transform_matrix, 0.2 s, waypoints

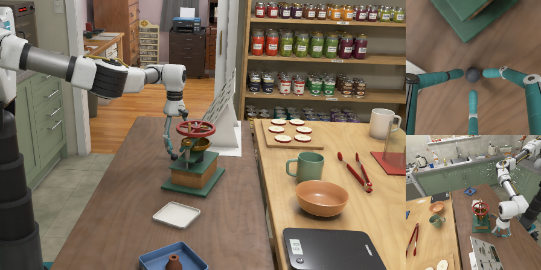R 589 119 42, 0 0 -100, -100 4 0, 38, tips 0 -25 200, 22 13 200, -22 12 200. Base. Camera 564 -1395 700, 8 93 -37, 100 -8 3
matrix: -0.036 -0.999 -0.004 0.589 -0.999 0.036 -0.002 0.119 0.002 0.004 -1.000 0.042; gripper: 0.038; thumb: 0.000 -0.025 0.200; index: 0.022 0.013 0.200; middle: -0.022 0.012 0.200
base: 0.000 0.000 0.000

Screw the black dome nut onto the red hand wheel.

matrix: -0.037 -0.999 -0.003 0.589 -0.999 0.037 -0.001 0.119 0.001 0.003 -1.000 0.018; gripper: 0.027; thumb: 0.000 -0.020 0.200; index: 0.017 0.010 0.200; middle: -0.017 0.009 0.200
